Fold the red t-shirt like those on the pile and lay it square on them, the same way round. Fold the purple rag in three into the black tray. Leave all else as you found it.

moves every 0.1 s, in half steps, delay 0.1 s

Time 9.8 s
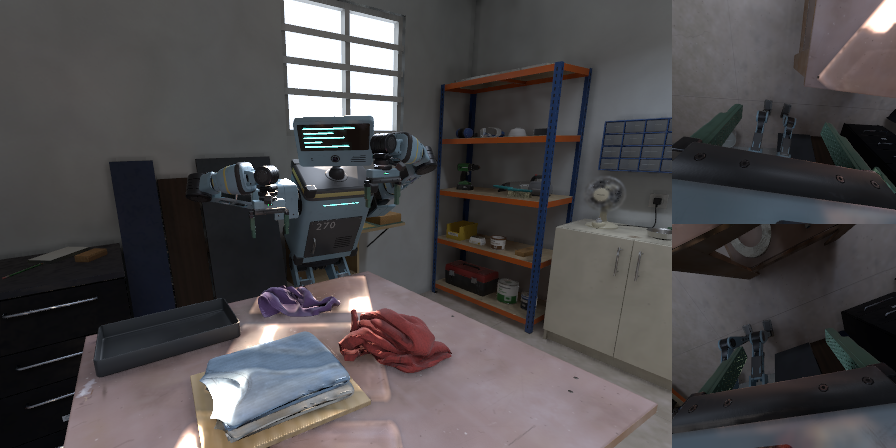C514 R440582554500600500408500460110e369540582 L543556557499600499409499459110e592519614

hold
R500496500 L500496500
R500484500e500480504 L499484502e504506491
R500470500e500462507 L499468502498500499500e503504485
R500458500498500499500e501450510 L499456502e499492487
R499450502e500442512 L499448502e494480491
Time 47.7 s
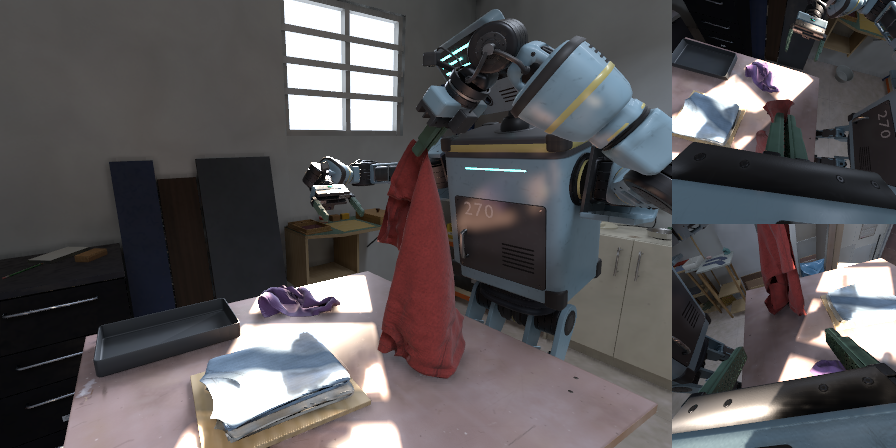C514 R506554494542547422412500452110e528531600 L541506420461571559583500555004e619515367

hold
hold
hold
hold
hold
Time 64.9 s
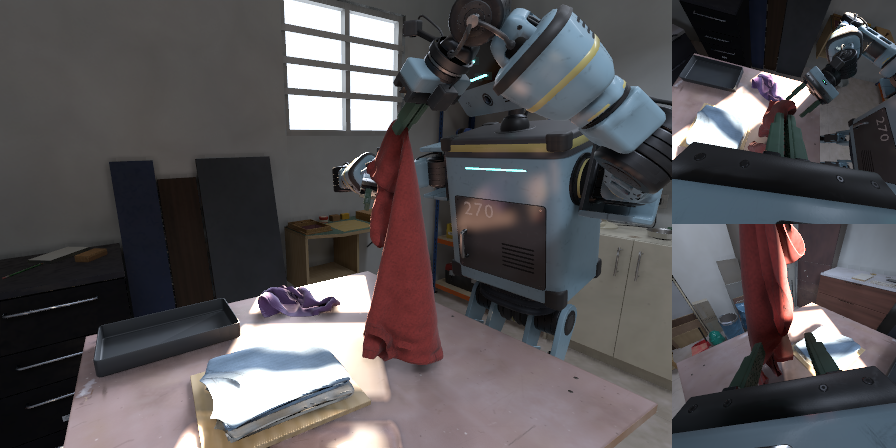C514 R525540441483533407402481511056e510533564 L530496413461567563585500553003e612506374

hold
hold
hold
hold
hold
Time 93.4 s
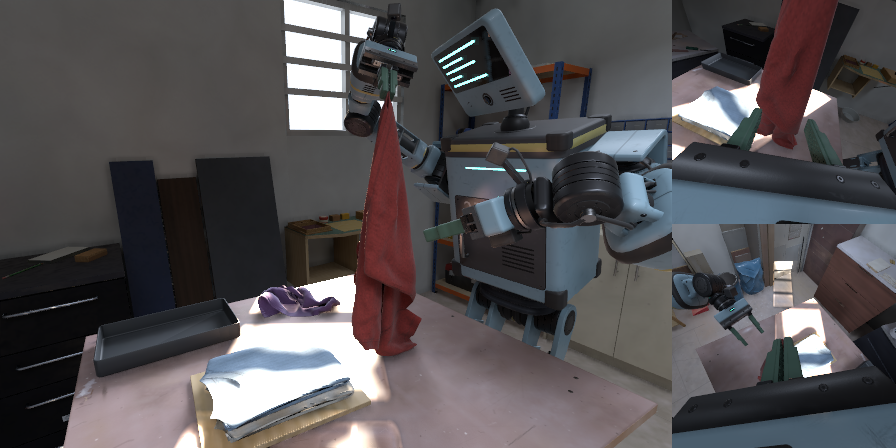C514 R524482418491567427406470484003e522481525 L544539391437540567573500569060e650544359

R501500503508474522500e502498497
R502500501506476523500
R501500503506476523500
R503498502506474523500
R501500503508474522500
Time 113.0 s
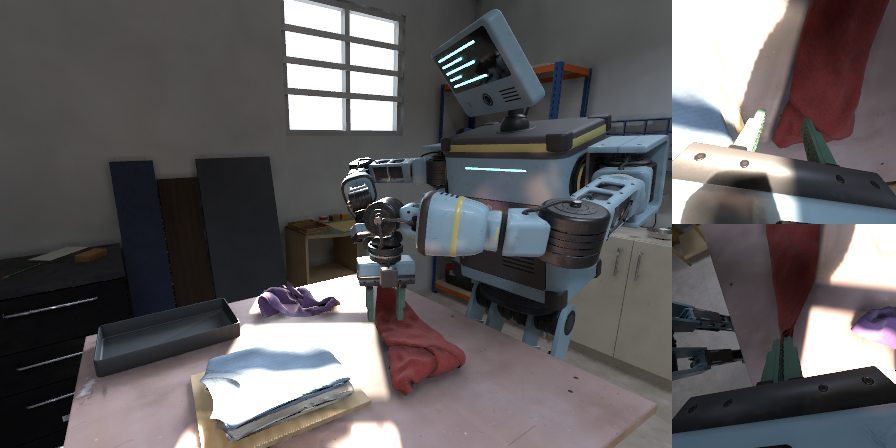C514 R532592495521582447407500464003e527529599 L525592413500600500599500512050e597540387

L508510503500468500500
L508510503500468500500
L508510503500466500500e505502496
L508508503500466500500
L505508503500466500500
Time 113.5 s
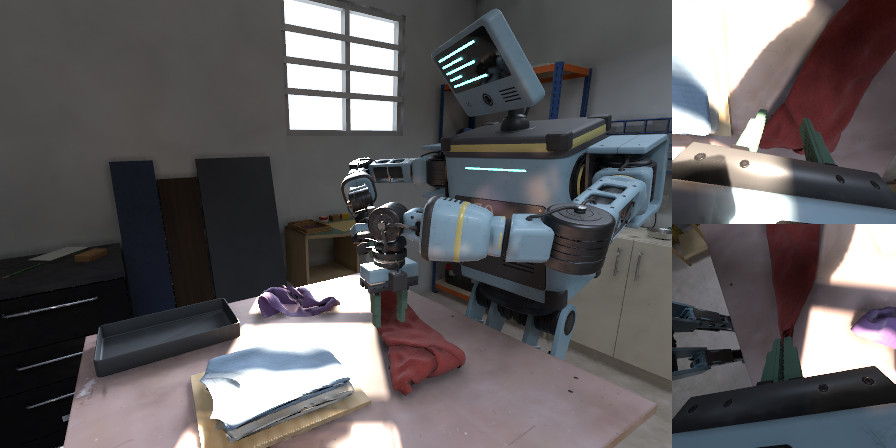C514 R532592495521582447407500464003e527529599 L527594414500600500591500542047e599542386

L508512503500466500497
L508510503500466500500
L508510503500468500500
L507508504500468500500
L508508503498466499500
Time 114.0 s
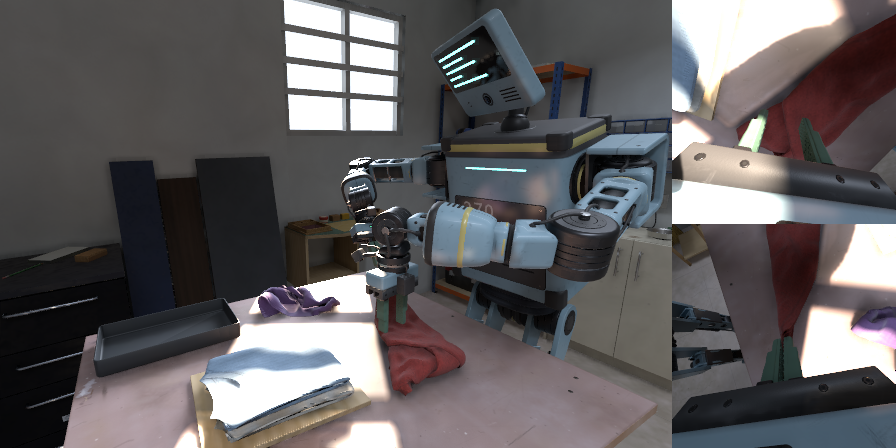C514 R532592495521582447407500464003e527529599 L529597415500600500575500566044e600544385

L508510503498466499500
L508510503500468500500
L508512503500470500497
L508522503500476500500
L505534503500486500500
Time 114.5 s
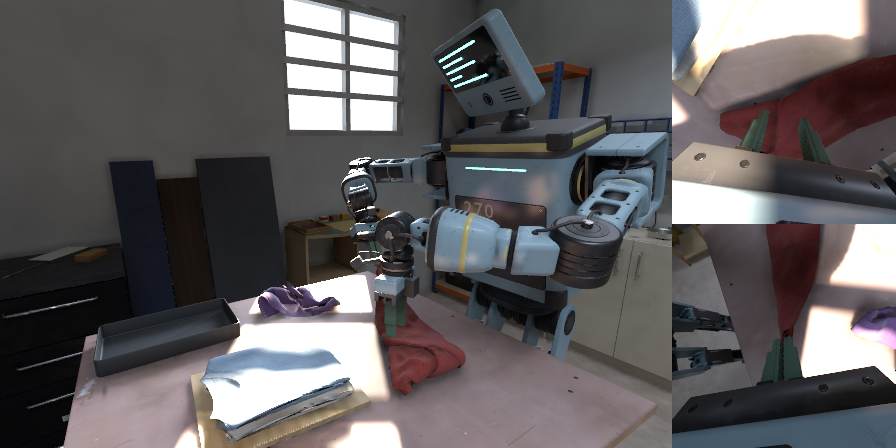C514 R532592495521582447407500464003e527529599 L531601416500600500550500587041e601548385

L505540503
L503540502e504514500
L503534502e503510499
L502524501e503510502
L502512501500500500497e503506502
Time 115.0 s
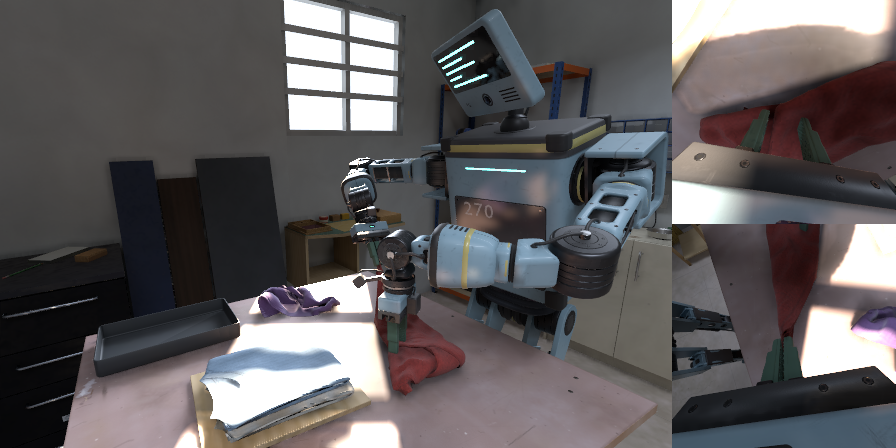C514 R532592495521582447407500464003e527529599 L532610416500600500548500588041e602552386

Le503500499
hold
L500500500500500500490
L500500500500500500490
L500500500500500500504
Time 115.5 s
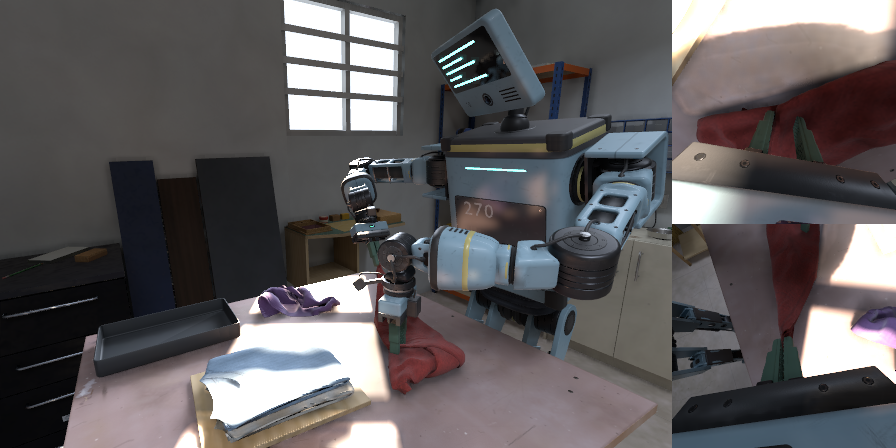C514 R532592495521582447407500464003e527529599 L532611417500600500548500588029e602552386

hold
L500500500500500500490
L500500500500500500490
hold
hold
L500502500500500500490
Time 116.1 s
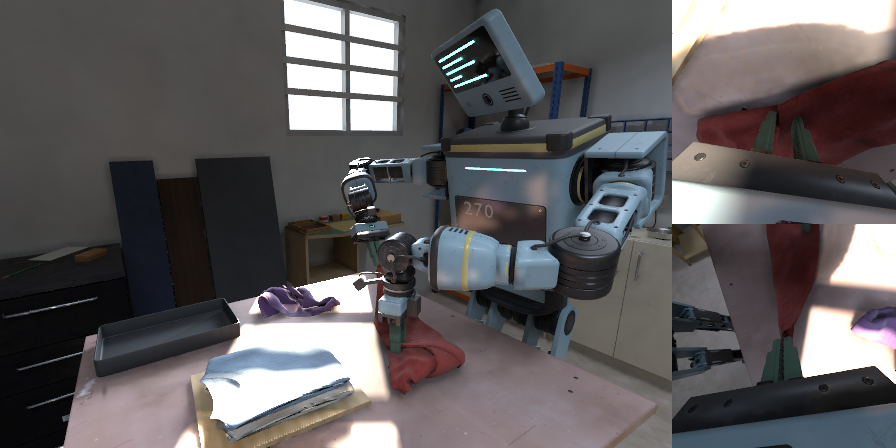C514 R532592495521582447407500464003e527529599 L532611417500600500548500588023e602552386

L500502500500500500490
L500500500
L500500500500500500503
L500500500500500500495
hold
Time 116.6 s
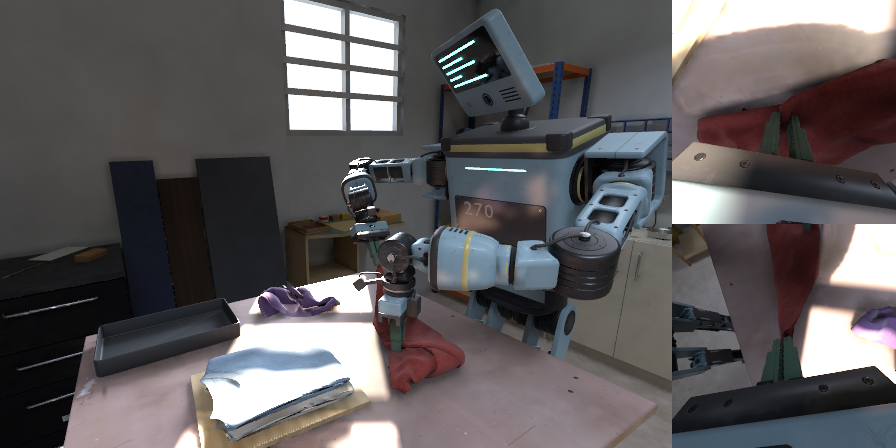C514 R532592496521582447407500464003e527529599 L532611417500600500548500588016e602552386

hold
hold
L500500500500500500495
hold
hold
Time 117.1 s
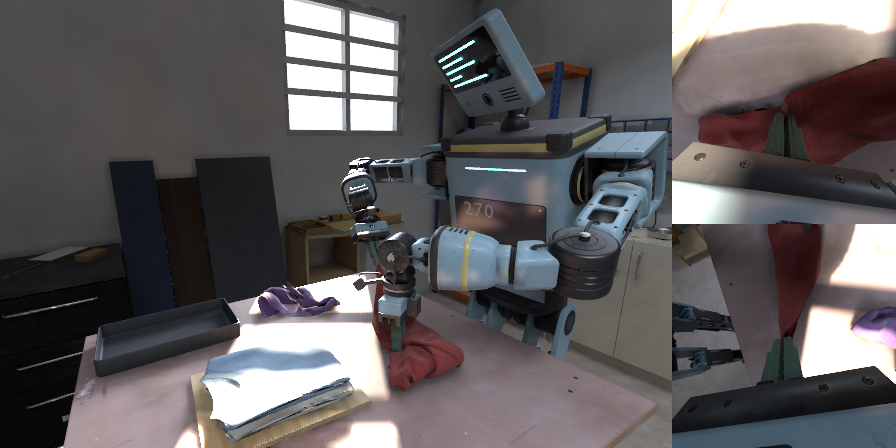C514 R532592496521582447407500464003e527529599 L532611417500600500548500588004e602552386

hold
hold
hold
L494494494
L490486486
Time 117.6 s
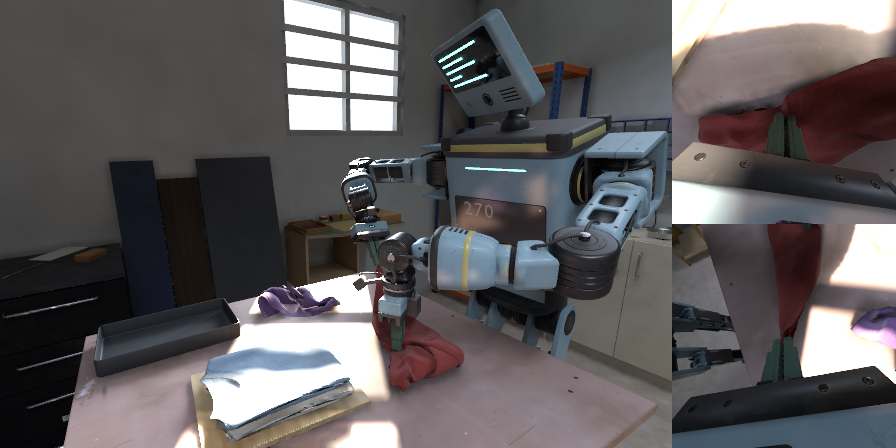C514 R532592496521582447407500464003e527529599 L532611417500600500548500588004e602552386

L486478481
L481472481
L483464486
L487458494
L491452503
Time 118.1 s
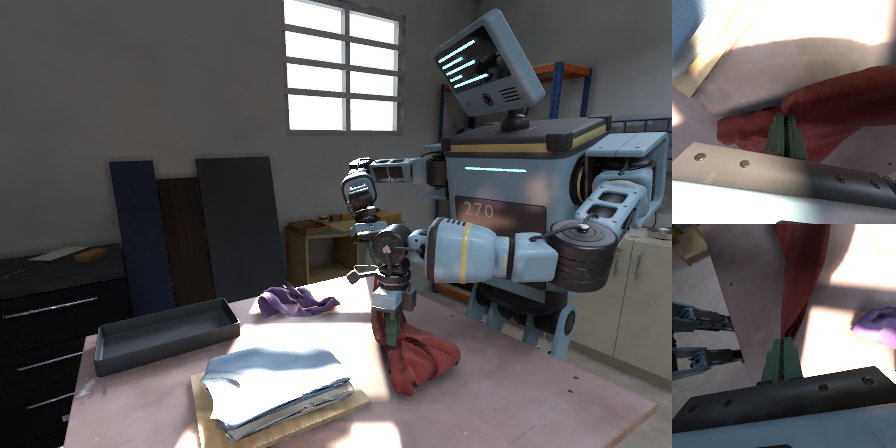C514 R532592495521582447407500464003e527529599 L528603412500600500548500588004e600547386

L493452510
L494454513
L495460511
L496466509
L498476506
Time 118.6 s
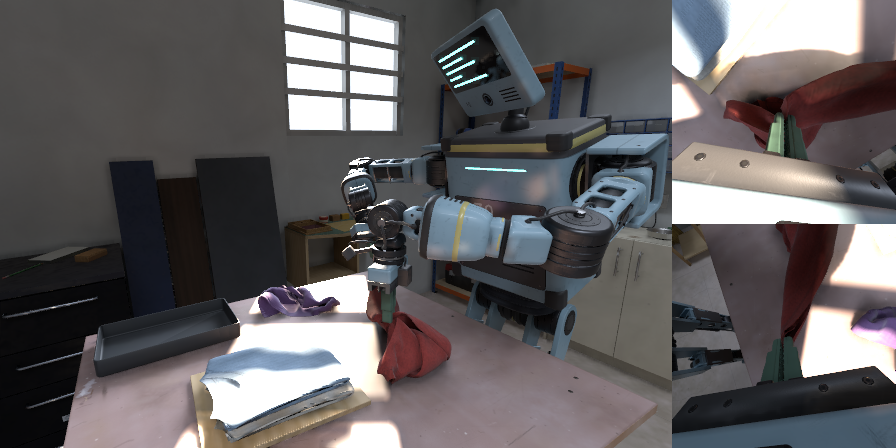C514 R532592496521582447407500464003e527529599 L526591415500600500548500588004e597542387

L498486503
L499496502
hold
hold
hold
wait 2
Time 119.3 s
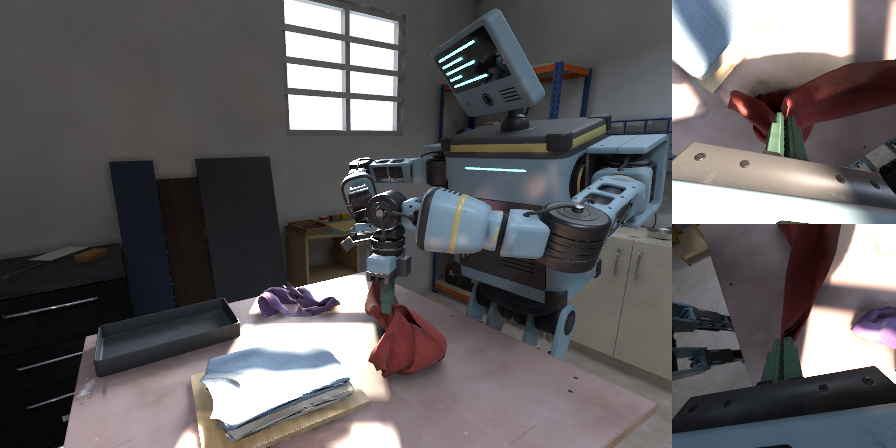C514 R532592495521582447407500464003e527529599 L526588416500600500548500588004e597541387

hold
L499506502
L495514504
L493522507
L492528509
L492534509
L492536512e495510511
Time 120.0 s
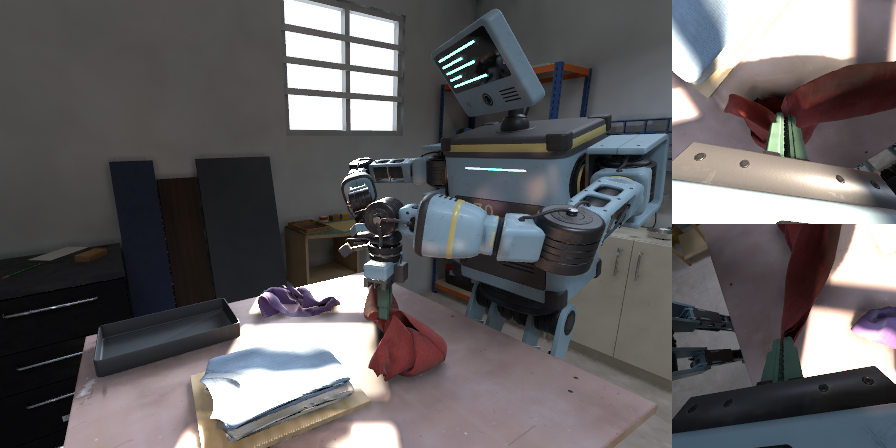C514 R532592496521582447407500464003e527529599 L525593417500600500548500588004e596543389

L500534512
L511532509
L518534509
L522532507
L521528509
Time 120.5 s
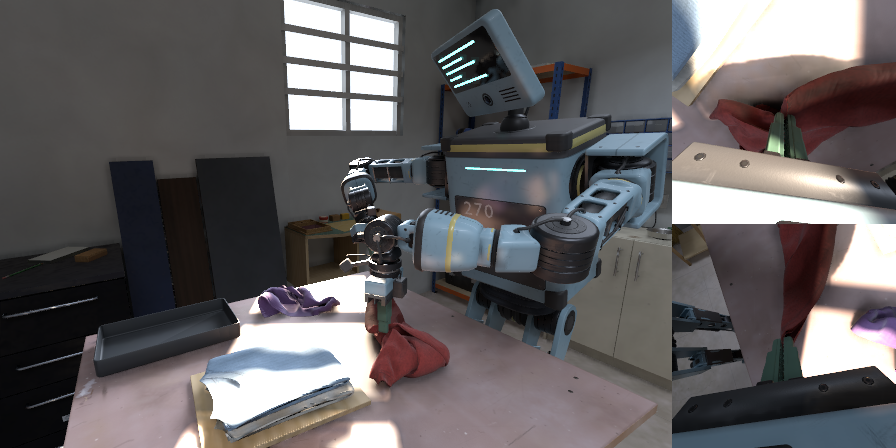C514 R532592496521582447407500464003e527529599 L526602420500600500548500588004e597548390

L519526508
L516522505
L512516503500500500515
L506510502
hold
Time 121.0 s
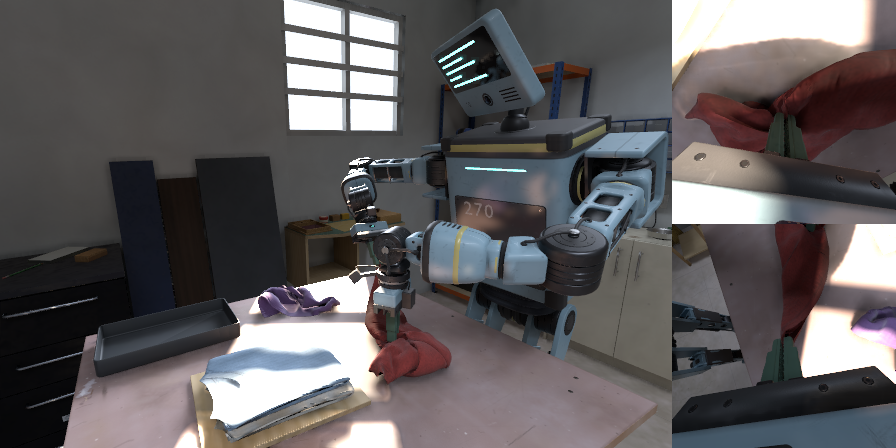C514 R532592496521582447407500464003e527529599 L530609421500600500548500588004e600552389

hold
hold
hold
hold
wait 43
L500500500500500500518
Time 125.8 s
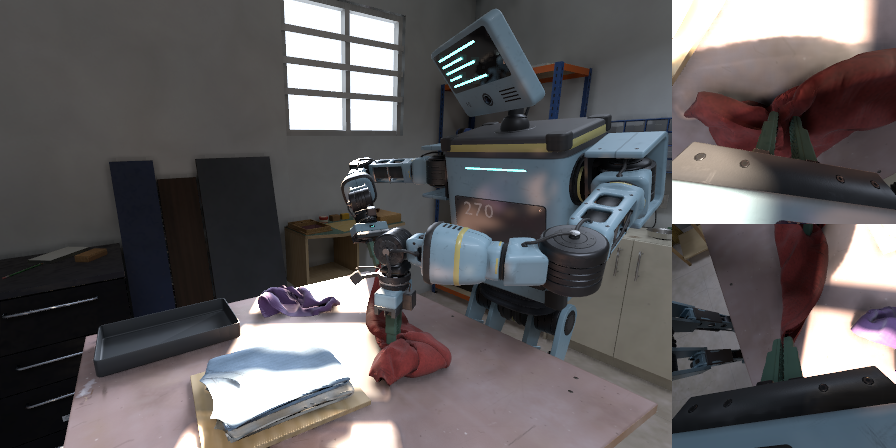C514 R532592495521582447407500464003e527529599 L531609421500600500548500588018e600552389

hold
hold
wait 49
L500498500
L498486496
L495472490
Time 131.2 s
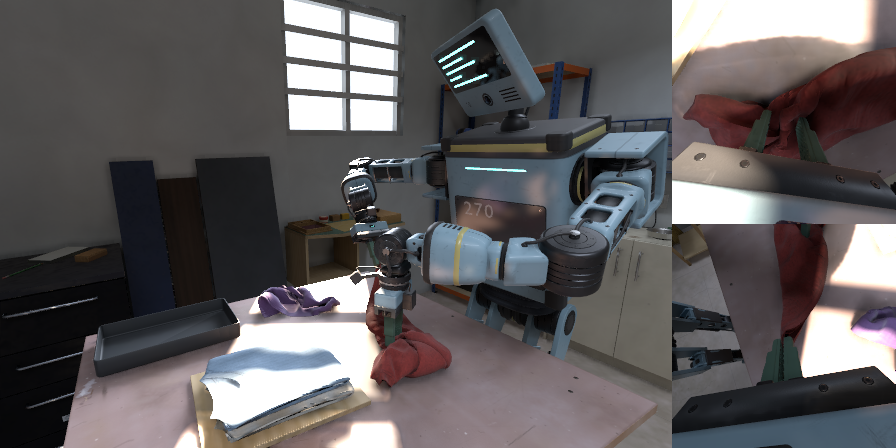C514 R532592496521582447407500464003e527529599 L531609421500600500548500588036e600552389

L493460486
L494456484500502500503
L494456484500514500500
L494462487500528500504
L495468490500534500500
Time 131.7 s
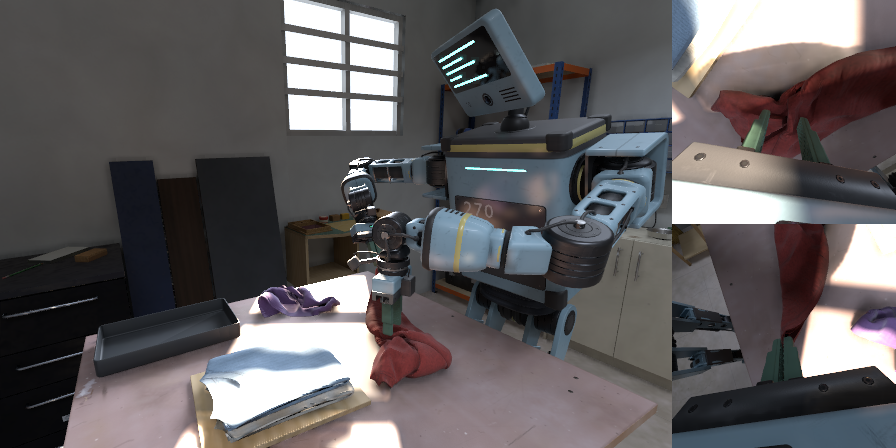C514 R532592495521582447407500464003e527529599 L529599418500600500552500585039e599547387

L497470491500536500503
L497470491500536500500e496474495
L495470490500536500500e496474495
L495474492501532498500e497480498
L497478493501528498504
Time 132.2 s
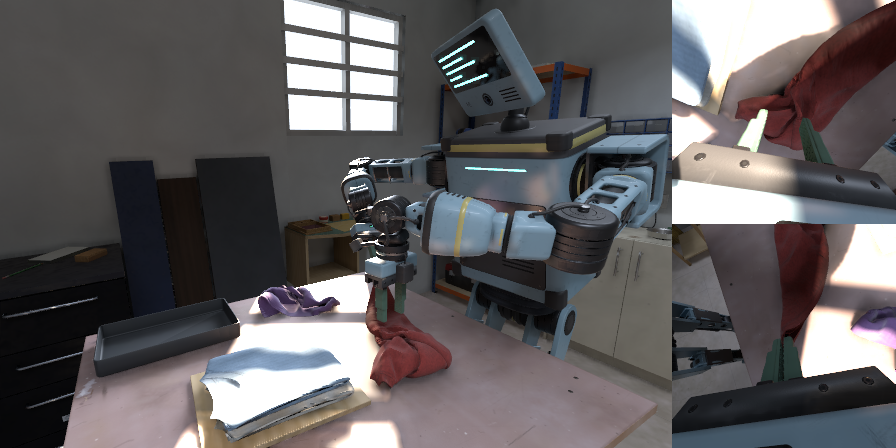C514 R532592496521582447407500464003e527529599 L528589415500600500579500561046e598540385

L498480496500522500500
L498486496499516502500
L499494497500510500500
hold
hold
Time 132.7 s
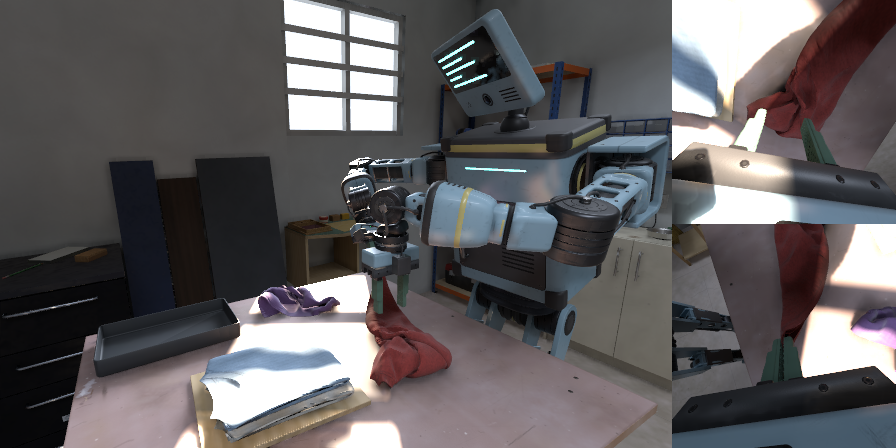C514 R532592496521582447407500464003e527529599 L527586414500600500588500547050e598538385

hold
L501504503500492500500
L501510506500484500497
L501516510500478500500
L500518512500474500500
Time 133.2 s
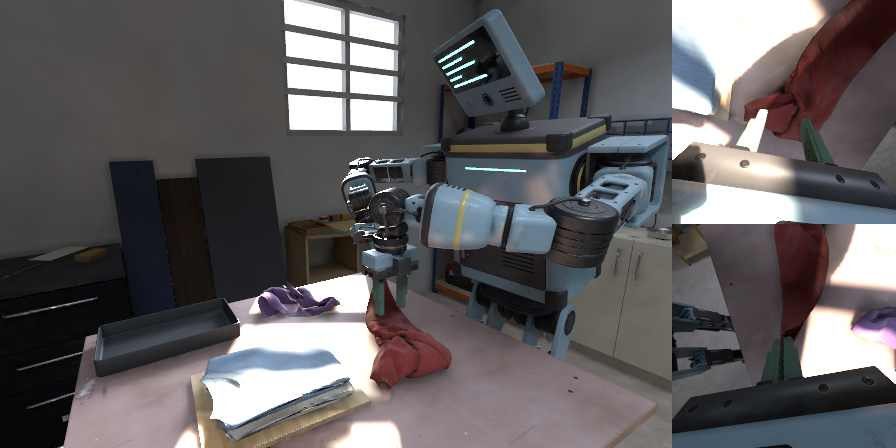C514 R532592495521582447407500464003e527529599 L527588415500600500583500556047e598539386

L501520513500470500500
L503522514499466502495
L503524514499466502500
L503524514500466500500
L502524516500466500500
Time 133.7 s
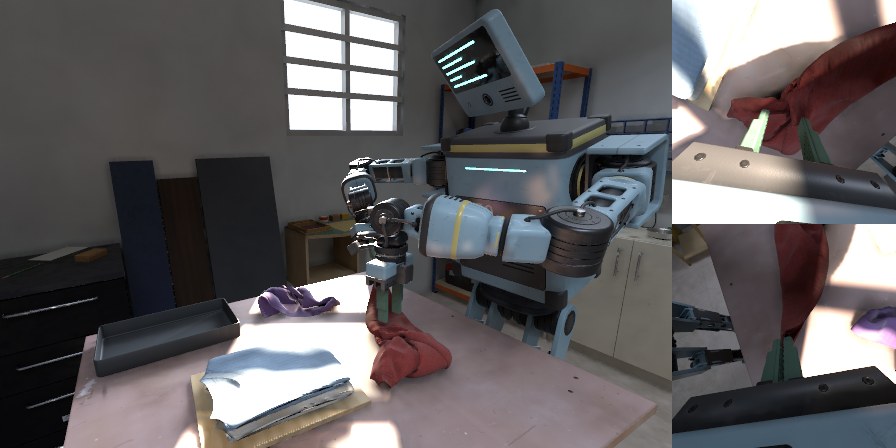C514 R532592495521582447407500464003e527529599 L528594419500600500561500579042e598544387

L500524514500466500495
L501530513500472500500e500512507
L502538511500480500500
L503544507500488500500
L502546504500496500497
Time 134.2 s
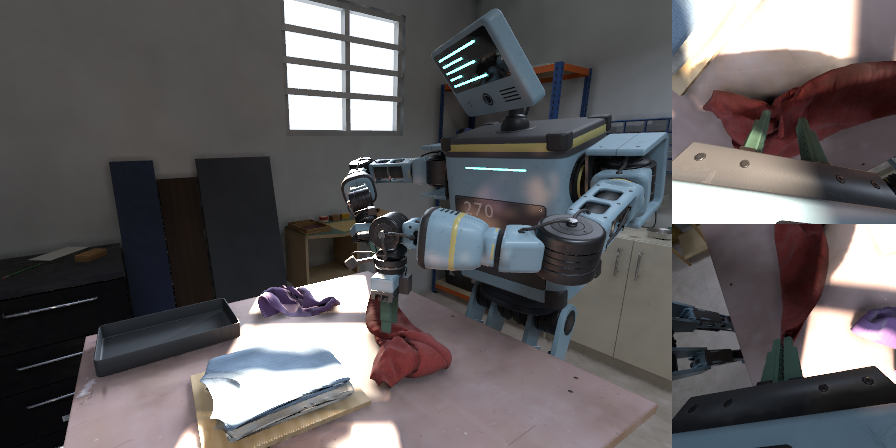C514 R532592496521582447407500464003e527529599 L528603422500600500542500591037e598549389

L501538503
L501528503
L501516503
hold
hold
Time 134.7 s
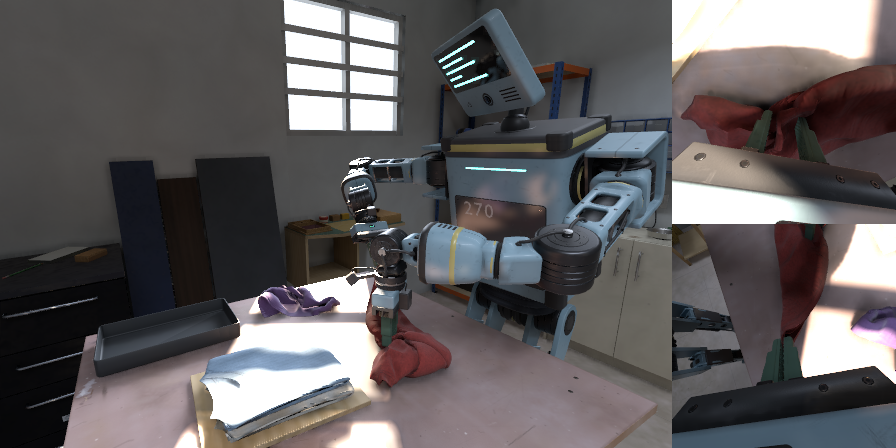C514 R532592495521582447407500464003e527529599 L528610423500600500542500591034e598552391

L500500500500500500490
L500500500500500500490
L500500500500500500490
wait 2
L500500500500500500503
L500500500500500500494
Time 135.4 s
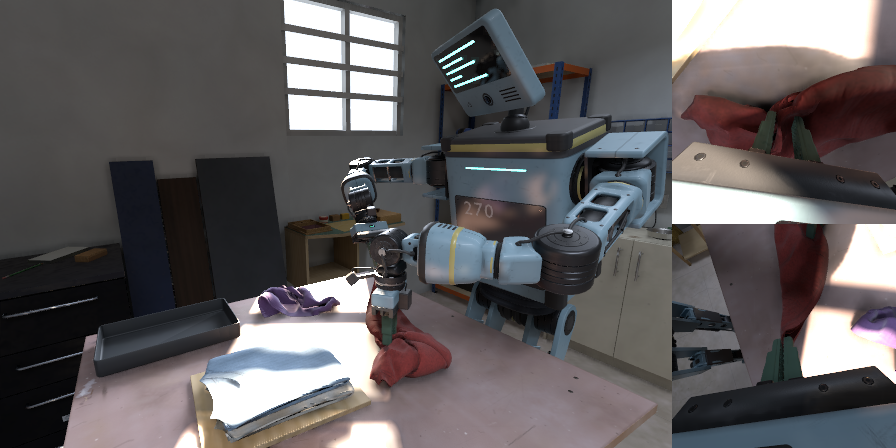C514 R532592496521582447407500464003e527529599 L528610423500600500542500591027e598552391

L500500500500500500490
hold
L500500500500500500503
L500500500500500500495
L500500500500500500490
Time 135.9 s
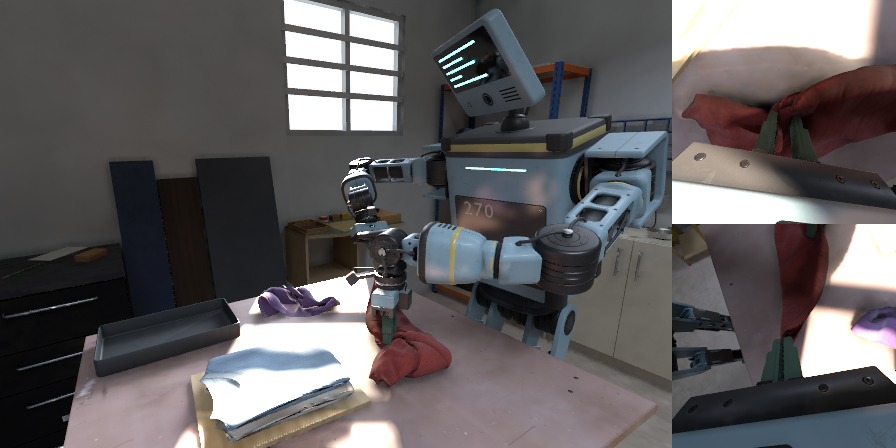C514 R532592496521582447407500464003e527529599 L528610423500600500542500591013e598552391

hold
L500500500500500500504
hold
hold
L500500500500500500493
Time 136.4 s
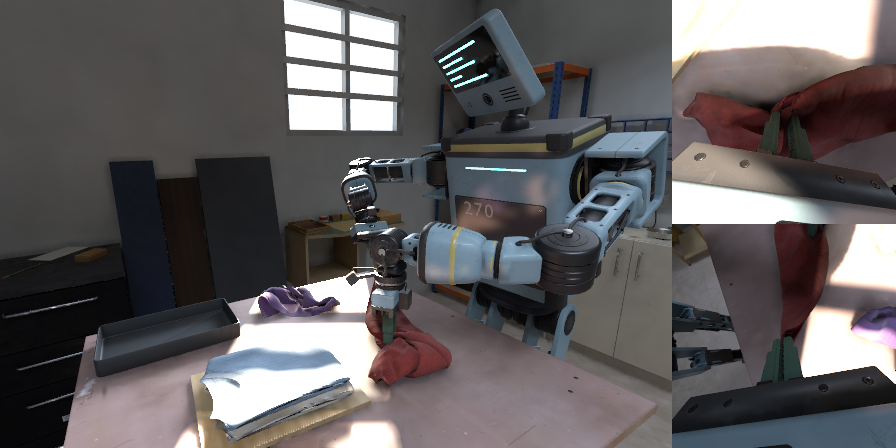C514 R532592496521582447407500464003e527529599 L528610423500600500542500591014e598552391

L500500500500500500493
hold
L500500500500500500504
L500500500500500500495
hold
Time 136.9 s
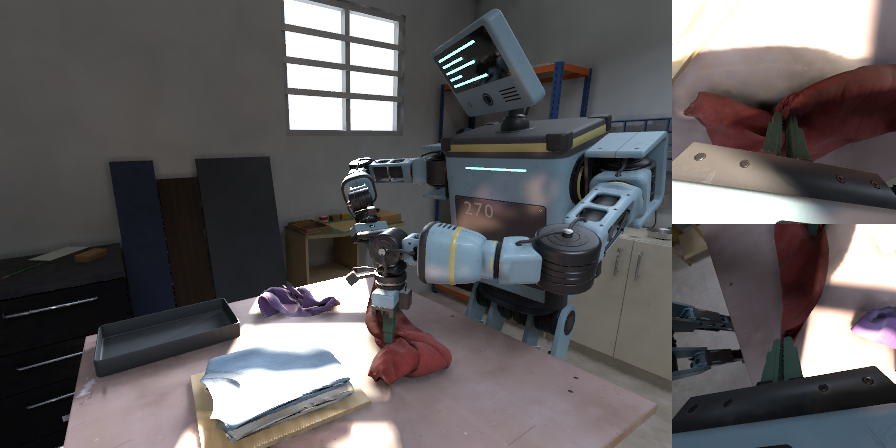C514 R532592496521582447407500464003e527529599 L529609422500600500542500591008e598552391

hold
hold
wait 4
R501488498500502500500 L501486498502502501500
R502474494501504498500 L500470496502504501500
R504462491503506499500 L503456492502506504500
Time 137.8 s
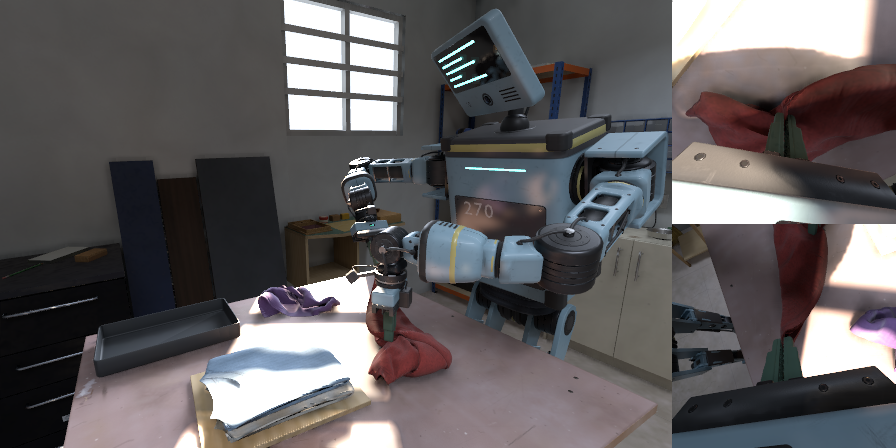C514 R532589495520582446406500465003e527528599 L528606422499600500543500590004e599551389

R507454490503508502500 L505448492502506504500
R505444489503510502500 L504438491504508505500
R506438487504512500500e490478489 L502430489503510507500
R507438485503510499500e489476488 L505430489503510507500e508464477
R508438484500508500500e490478486 L504430486504510505500
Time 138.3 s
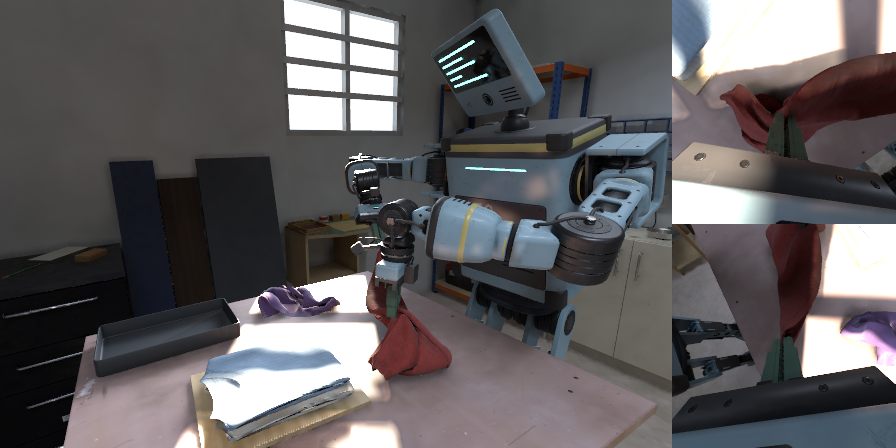C514 R533574491514584448403500474003e526524597 L530589419494600503550500587004e601543383

R508438481500508500500 L504430483506514506500
R509438482502508501500 L505432482509516508500
R509436482502508501500 L505430482510516511500
R506438483501508498500 L507432478508516510500
R506440483501508498500 L507432478509518508500
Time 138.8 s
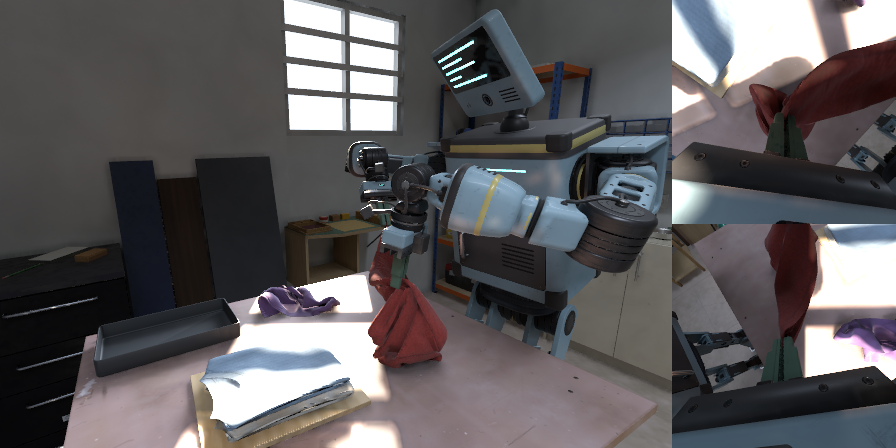C514 R535558487510584447402500481003e523519593 L531572415487599511561499579004e605538378

R506440483500508500500 L504434479509518508500
R508438481500508500500 L504432479509516508500
R508438481500508500500 L506432480509518508500e516470486
R508438481500508500500 L505432477508518510500
R508438481500506500500 L505432477508516510500
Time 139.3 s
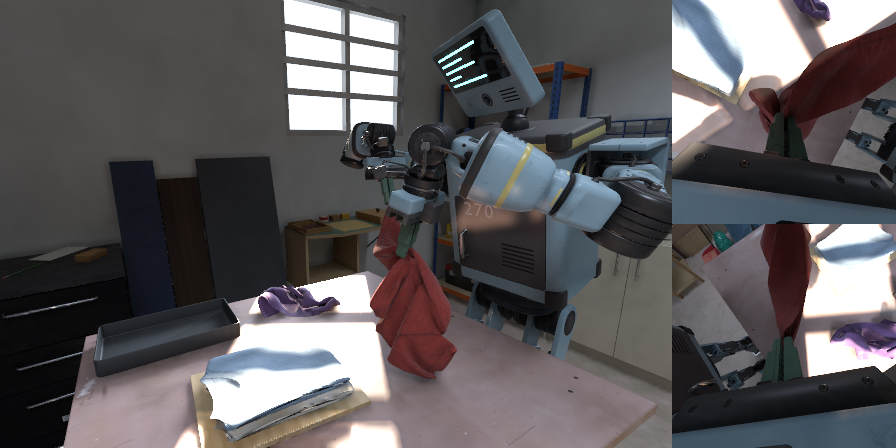C514 R537539481505585447401500490003e519509584 L533551409480595522574500567004e610529373

R509440482500506500500e497458472 L506434480509514508500
R510438480500506500500 L506432480508514505500
R510438480500504500500 L507432478508514505500
R509438479500504500500 L505430477508512505500
R509440479500504500500 L505432477507510504500e504460500
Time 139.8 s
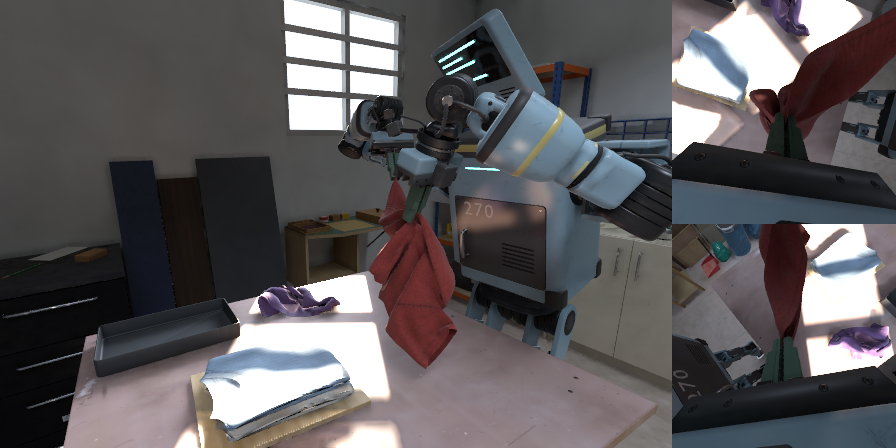C514 R539524477503585447400500494003e518500578 L535534403478592532582500557004e611523372

R510440480500504500500 L507434478507512504500e507448500
R509438482500506500500 L508432477508512505500e506450502
R510438480500506500500 L507432478508510505500e504450505
R510438480500504500500 L505430477507510504500e501448510
R510440480500504500500 L505432477507512504500e497450515
